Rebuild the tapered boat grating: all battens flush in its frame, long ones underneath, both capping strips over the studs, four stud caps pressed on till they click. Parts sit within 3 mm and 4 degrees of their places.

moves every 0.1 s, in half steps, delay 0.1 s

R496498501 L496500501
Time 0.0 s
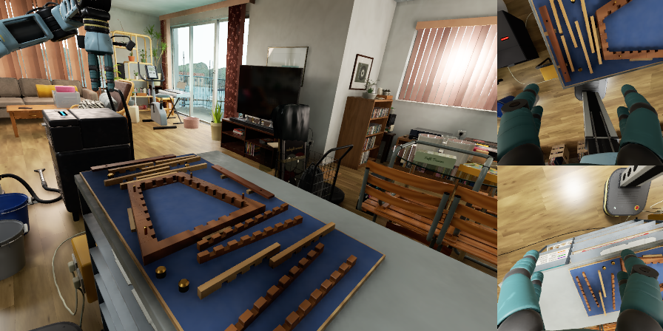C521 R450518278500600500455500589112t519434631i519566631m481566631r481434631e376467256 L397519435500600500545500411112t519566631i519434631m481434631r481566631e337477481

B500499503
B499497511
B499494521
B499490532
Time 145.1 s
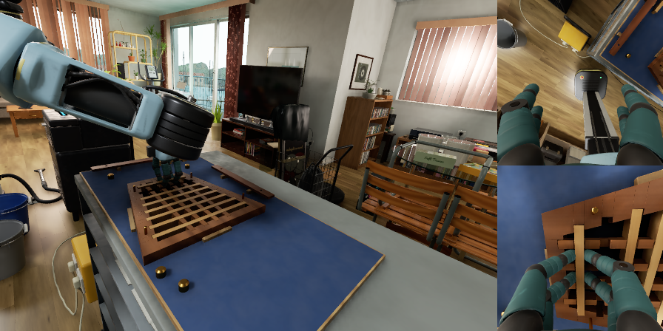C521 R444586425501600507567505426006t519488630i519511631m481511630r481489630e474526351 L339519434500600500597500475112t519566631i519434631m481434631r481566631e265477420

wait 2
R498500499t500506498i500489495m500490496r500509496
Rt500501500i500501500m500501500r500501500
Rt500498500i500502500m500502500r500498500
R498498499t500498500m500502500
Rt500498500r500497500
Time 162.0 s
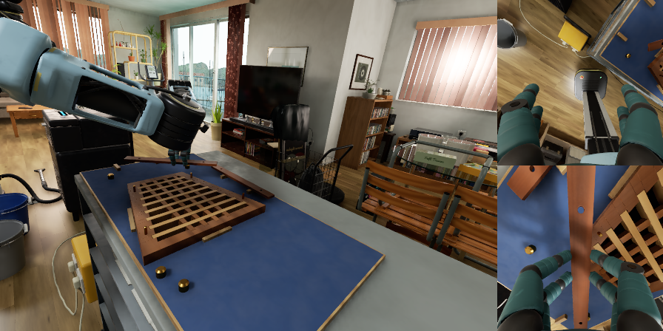C521 R454575439500600501499501400022t518482630i519520630m481520630r481482630e469526363 L339519434500600500597500475112t519566631i519434631m481434631r481566631e265477419

R602498426498550499500
R600498427498548499500
R600498427498548499500
R600498427500548500500t500516494i500472487
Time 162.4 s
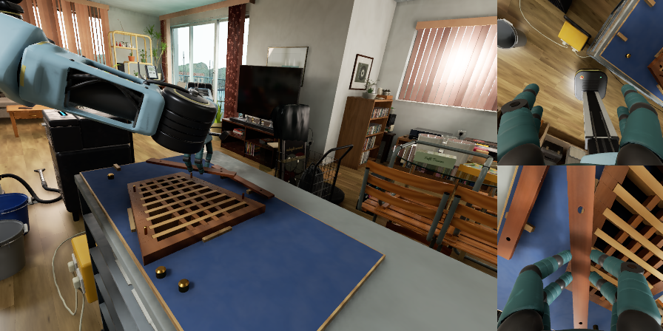C521 R471575427500600500471500404022t518482630i519520630m481520630r481482630e475522350 L339519434500600500597500475112t519566631i519434631m481434631r481566631e265477419

R593500431500546500500
R581500440500540500500
R561504456499530498500
R534510474
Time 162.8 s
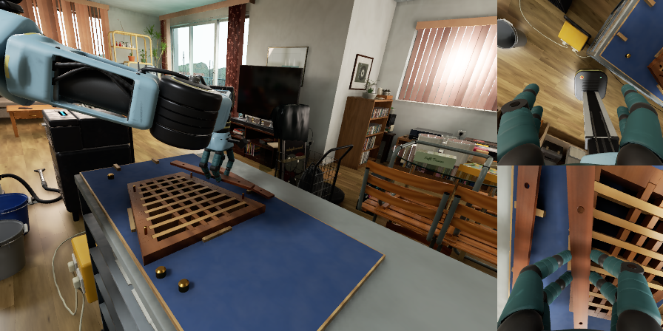C521 R484575417500600501450500413022t518482630i519520630m481520630r481482630e478518341 L339519434500600500597500475112t519566631i519434631m481434631r481566631e265477419

R515516487
R503516495498502501500
R499512496
R498506499500500500500
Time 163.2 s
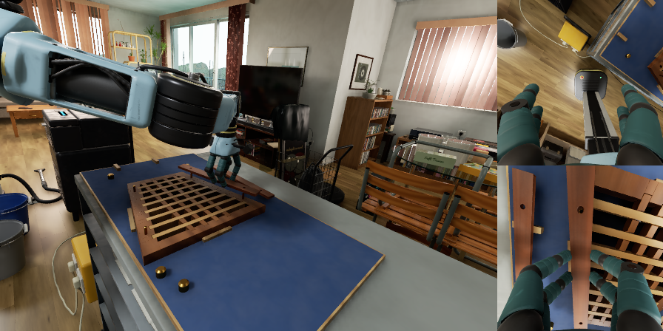C521 R488578415500600500446500416022t518482630i519520630m481520630r481482630e478517339 L339519434500600500597500475112t519566631i519434631m481434631r481566631e265477419

hold
hold
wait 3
R496496499
R494496500
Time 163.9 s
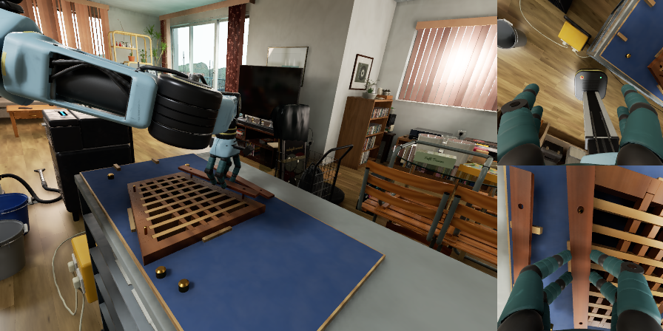C521 R488578415500600500446500416022t518482630i519520630m481520630r481482630e478518339 L339519434500600500597500475112t519566631i519434631m481434631r481566631e265477419

hold
hold
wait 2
R499502498500502500500
R499504498500504500500
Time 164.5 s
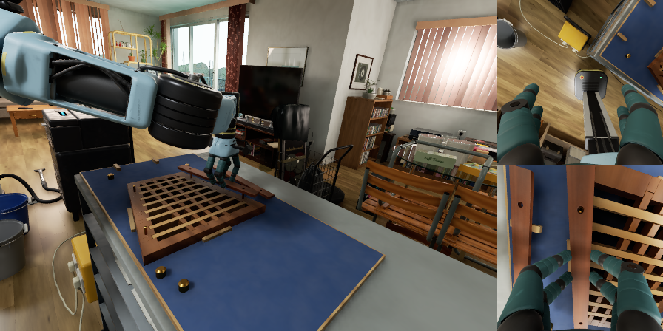C521 R487578416500600500446500416022t518482630i519520630m481520630r481482630e478518339 L339519434500600500597500475112t519566631i519434631m481434631r481566631e265477419

R499504498
R499504498
R499504498
R498506499
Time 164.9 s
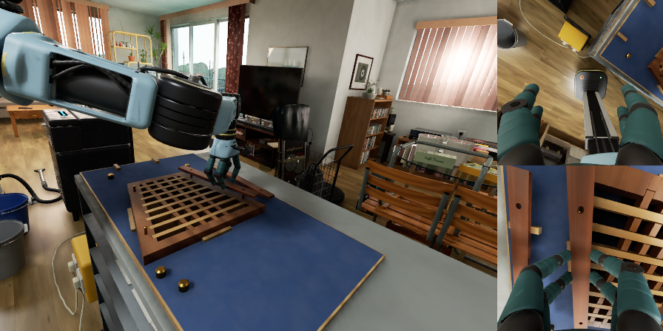C521 R488579416500600500445500417022t518482630i519520630m481520630r481482630e478518340 L339519434500600500597500475112t519566631i519434631m481434631r481566631e265477419

R498508499
R498508499
R499508496
R497508497
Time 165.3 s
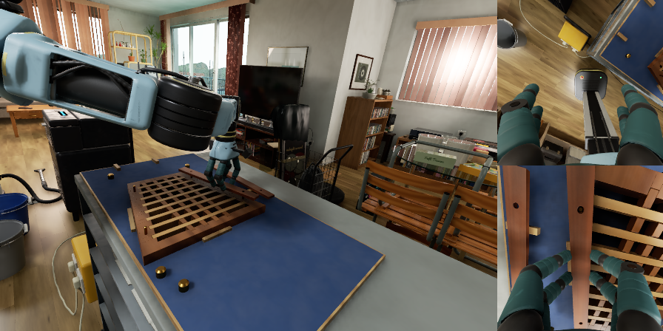C521 R488581416500600500445500417022t518482630i519520630m481520630r481482630e478518340 L339519434500600500597500475112t519566631i519434631m481434631r481566631e265477419

R498510499
R498510499
R498510499
R498508499
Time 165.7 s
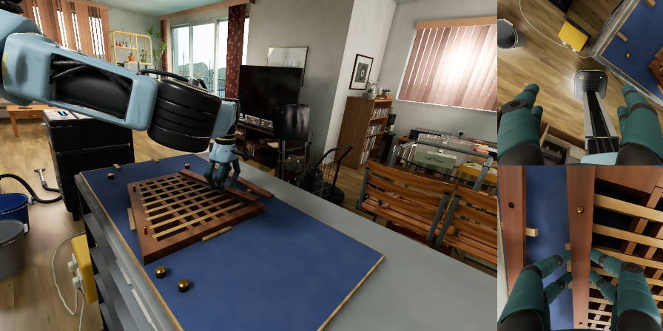C521 R488583416500600500445500417022t518482630i519520630m481520630r481482630e478519340 L339519434500600500597500475112t519566631i519434631m481434631r481566631e265477419

R498506499
hold
hold
hold
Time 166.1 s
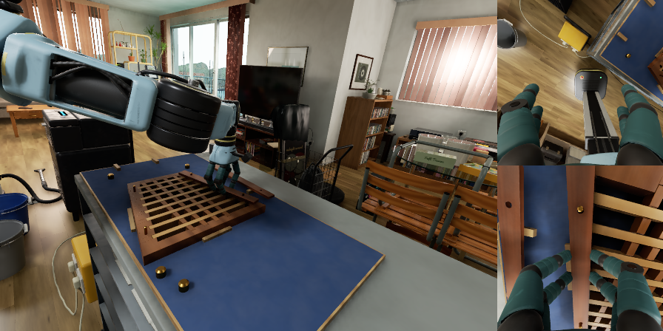C521 R488583416500600500445500417022t518482630i519520630m481520630r481482630e478519340 L339519434500600500597500475112t519566631i519434631m481434631r481566631e265477419

Rt500512496i500478491m500479491r500520491
R498500499t500504499i500492498m500493498r500507498
Rt500499500i500501500m500501500r500499500
Rt500497500i500503500m500503500r500497500
Ri500503500
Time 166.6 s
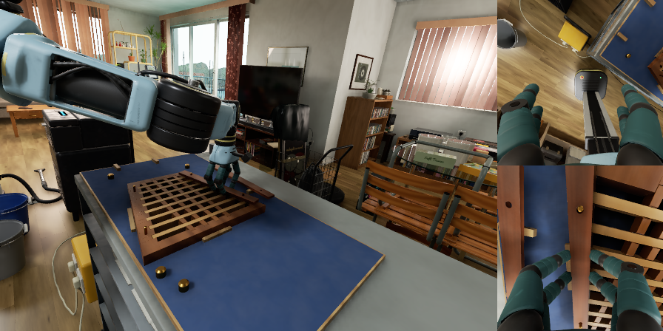C521 R488583416500600500445500417024t518480631i519520630m481520630r481480631e478519340 L339519434500600500597500475112t519566631i519434631m481434631r481566631e265477420

hold
Rm500502500
R499496496
R499490498
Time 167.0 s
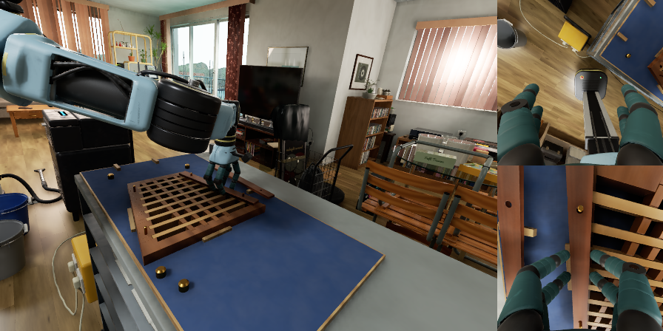C521 R487584416500600500445500417028t518478631i519522630m481522630r481478631e478519340 L339519434500600500597500475112t519566631i519434631m481434631r481566631e265477419

R499480498i500502501
R498468499t500499500i500501500r500499500
R501460504t500498500r500498500
R514462519500506500500i500501500m500501501
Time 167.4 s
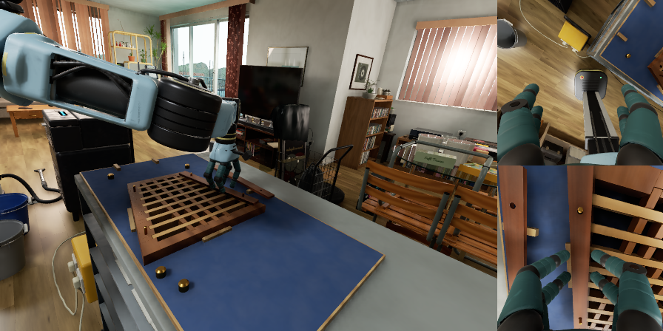C521 R488581415500600500445500417029t518478631i519523631m481523630r481478631e478518340 L339519434500600500597500475112t519566631i519434631m481434631r481566631e265477419

R529470538500514500500
R551480563500522500500
R564490582500528500500t500499500
R568496587499528498500
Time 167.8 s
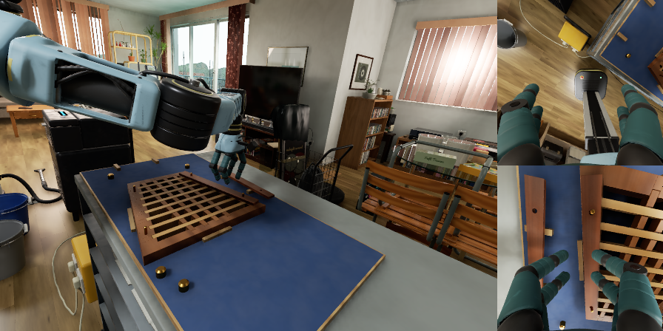C521 R492576421499600500439500421031t518476631i519524631m481524631r481476631e477520346 L339519434500600500597500475112t519566631i519434631m481434631r481566631e265477420

R560498581501526498500
R540500555501518496500
R521502532501512496500
R510502512
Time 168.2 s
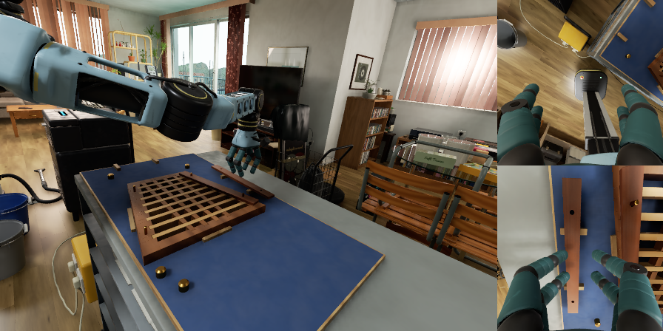C521 R503576435498600500428499430032t518475631i519524631m481524631r481476631e470520365 L339519435500600500597500475112t519566631i519434631m481434631r481566631e265477419

hold
hold
hold
hold
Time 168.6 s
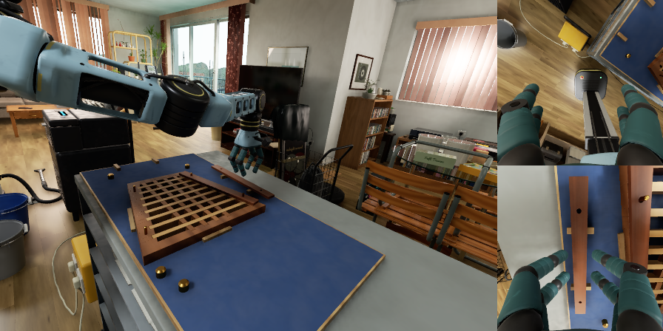C521 R504576437500600500426500432032t518475631i519524631m481524631r481476631e469520368 L339519434500600500597500475112t519566631i519434631m481434631r481566631e265477419

hold
R497504497
R498512499
R498524499
R498532499
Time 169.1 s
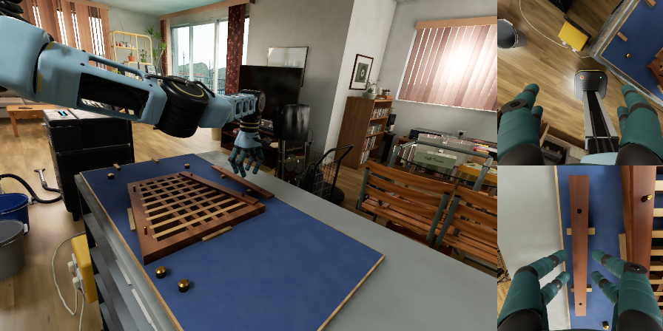C521 R504578437500600500426500432032t518475631i519524631m481524631r481476631e468520368 L339519434500600500597500475112t519566631i519434631m481434631r481566631e265477419

R498538499
R498538499
R498532499
R497524497
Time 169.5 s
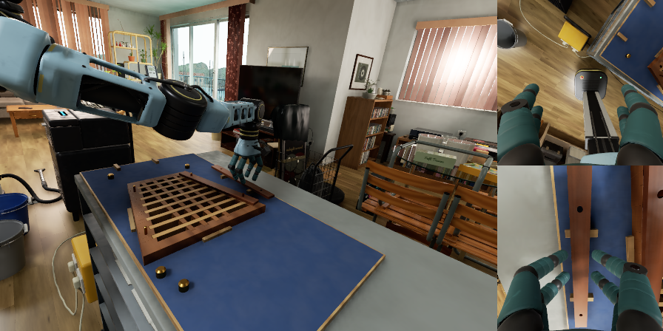C521 R504585437500600500426500432032t518475631i519524631m481524631r481476631e467522370 L339519434500600500597500475112t519566631i519434631m481434631r481566631e265477419

R497514497
hold
hold
hold
